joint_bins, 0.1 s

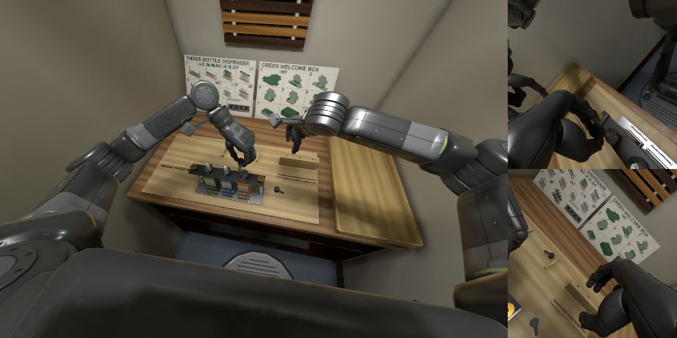R joints 78 33 -80 113 -132 82 -112, 470 -59 272, -1 0 -100, 98 20 -1, 40, tips 14 19 124, 24 74 125, 6 74 125, -10 40 66, -21 39 59. L joints 58 37 -54 99 97 -87 -55, 400 104 242, 0 0 -100, 33 95 0, 15, tips 15 -30 124, 24 -61 126, 6 -60 125, -10 -42 56, -22 -41 51. Torso joints 369. Base. Camera 66 11 690, 56 8 -82, 15 -99 0

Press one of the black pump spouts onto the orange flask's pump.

128 128 128 128 128 128 128 106 128 128 128 128 128 128 128 128 128 128 128 128 128 128 128 126 127 127 127 126 129 124 1 128 128 128 128 128 128 128 128 128 128 128 128 128 128 128 128 128 128 128
